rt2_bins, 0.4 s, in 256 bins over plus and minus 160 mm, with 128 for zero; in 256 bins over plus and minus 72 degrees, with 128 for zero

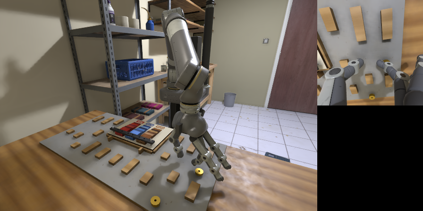R 595 301 50, 0 0 -100, 19 98 0, 36, tips 0 -30 176, 30 124 157, 0 29 178, -30 125 157. Base. Camera 1014 457 408, -79 -51 -35, -53 85 -3

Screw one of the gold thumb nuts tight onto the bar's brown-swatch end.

0 135 143 146 128 128 151 195 128 128 128 128 128 128 128 128 128 128 128 128 128 128 128
